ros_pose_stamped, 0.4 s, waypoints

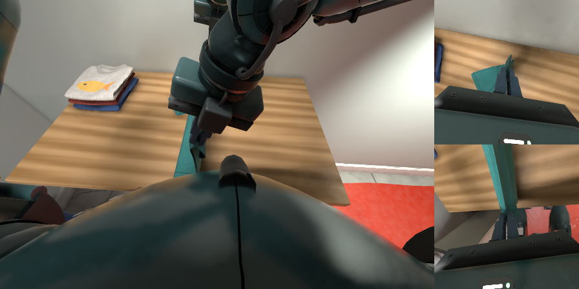R 268 54 942, 0 35 -94, 2 -94 -35, 5. L 610 61 942, 34 17 -92, 1 -98 -18, 5. Base. Head 5 56. Camera 100 6 1172, 56 5 -83, 9 -100 0
right_pose: {position: {x: 0.2678, y: 0.0544, z: 0.9416}, orientation: {x: -0.984, y: -0.010, z: 0.001, w: 0.175}}
right_gripper: {position: 0.0048}
left_pose: {position: {x: 0.6105, y: 0.0610, z: 0.9417}, orientation: {x: -0.981, y: 0.011, z: -0.172, w: 0.090}}
left_gripper: {position: 0.0050}
base: {forward: 0.0000, left: 0.0000, turn_left: 0.000}
head: {pan: 0.087, tilt: 0.978}

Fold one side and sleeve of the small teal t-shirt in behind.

right_pose: {position: {x: 0.2696, y: 0.0272, z: 0.9099}, orientation: {x: -0.984, y: -0.010, z: 0.002, w: 0.175}}
right_gripper: {position: 0.0062}
left_pose: {position: {x: 0.6102, y: 0.0339, z: 0.9101}, orientation: {x: -0.981, y: 0.012, z: -0.173, w: 0.090}}
left_gripper: {position: 0.0069}
base: {forward: -0.0002, left: 0.0001, turn_left: 0.000}
head: {pan: 0.086, tilt: 0.976}
